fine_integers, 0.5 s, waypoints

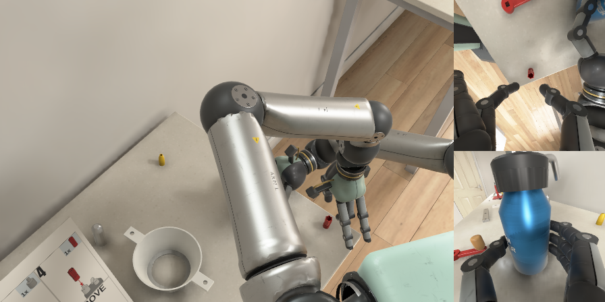R 529 125 53, -29 95 -9, 96 29 0, 62, tips 0 -42 144, 23 38 146, 0 38 146, -23 38 146. L 422 -34 102, -1 0 -100, 99 11 -1, 33, tips 0 26 145, 23 -102 130, 0 -25 146, -23 -101 131. Base. Camera -87 417 1139, 56 -20 -80, -28 -96 4
52860,12497,5273,-10451,-14112,-9484,6249,0,-4220,14417,2303,3775,14645,0,3799,14631,-2303,3833,14637,42239,-3402,10170,-20964,-23325,39,3321,0,2631,14466,2303,-10207,12958,0,-2459,14645,-2303,-10093,13073,0,0,0

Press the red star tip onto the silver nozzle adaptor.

52880,12472,5275,-10478,-14103,-9455,4799,0,-833,13476,2303,1911,14272,0,1917,14276,-2303,1915,14275,42360,-3733,10131,-20775,-23589,46,3291,0,2646,14461,2303,-10196,12957,0,-2468,14639,-2303,-10295,12879,-6,-25,-3
